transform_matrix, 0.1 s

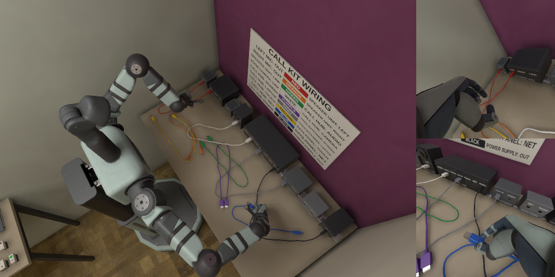R 421 -412 96, -25 52 -82, 95 -4 -32, 3, tips 13 29 104, 14 50 105, 6 38 52, -8 36 47. L 481 187 204, 20 -7 -98, -34 -94 0, 10, tips 14 -23 91, 15 -55 92, 6 -37 62, -9 -34 55. Base. Camera 210 -557 1411, 17 39 -91, 82 -56 -9
right matrix: 0.204 0.946 -0.253 0.421 0.854 -0.045 0.519 -0.412 0.479 -0.322 -0.816 0.096; gripper: 0.003; thumb: 0.013 0.029 0.104; index: 0.014 0.050 0.105; middle: 0.006 0.038 0.052; ring: -0.008 0.036 0.047
left matrix: 0.919 -0.343 0.196 0.481 -0.335 -0.940 -0.070 0.187 0.208 -0.002 -0.978 0.204; gripper: 0.010; thumb: 0.014 -0.023 0.091; index: 0.015 -0.055 0.092; middle: 0.006 -0.037 0.062; ring: -0.009 -0.034 0.055
base: 0.000 0.000 0.000

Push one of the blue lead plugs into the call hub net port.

right matrix: 0.442 0.891 -0.104 0.454 0.760 -0.311 0.571 -0.386 0.477 -0.331 -0.814 0.096; gripper: 0.000; thumb: 0.016 0.054 0.092; index: 0.018 0.024 0.092
left matrix: 0.919 -0.343 0.196 0.481 -0.335 -0.939 -0.070 0.187 0.208 -0.001 -0.978 0.204; middle: 0.006 -0.037 0.061
